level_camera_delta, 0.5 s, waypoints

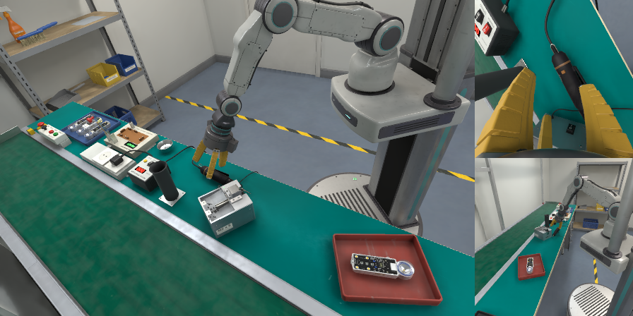R -197 619 671, -44 89 -13, 73 44 53, 79. Camera 1452, -11 66 75, 99 16 0

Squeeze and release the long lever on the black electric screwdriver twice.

R521514494517473474499
